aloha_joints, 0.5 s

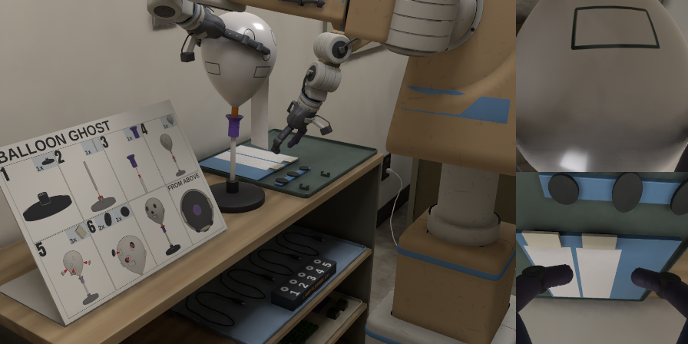R joints 82 23 -113 78 -45 -25 51, 539 -217 67, 47 2 -88, -2 100 1, 50, tips 0 -33 131, 0 33 132. L joints 99 11 -103 49 -31 53 -20, 543 -12 359, -1 -86 -52, 100 -2 0, 126, tips 0 91 135, 0 -90 136. Torso joints 535. Base. Camera -241 1013 560, 53 -77 -36, -82 -57 0
[1.731, 0.201, -1.795, 0.852, -0.540, 0.917, -0.352, 1.00, 0.000, 0.091, 0.135, 0.000, -0.090, 0.136, 1.439, 0.409, -1.979, 1.369, -0.779, -0.433, 0.883, 0.39, 0.000, -0.033, 0.131, 0.000, 0.033, 0.132, 0.535, 0.000, 0.000, 0.000]

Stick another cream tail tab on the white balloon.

[1.730, 0.201, -1.794, 0.853, -0.539, 0.916, -0.352, 1.00, 0.000, 0.087, 0.138, 0.000, -0.082, 0.140, 1.417, 0.391, -1.985, 1.324, -0.752, -0.430, 0.862, 0.39, 0.000, -0.033, 0.131, 0.000, 0.033, 0.132, 0.535, 0.000, 0.000, 0.000]
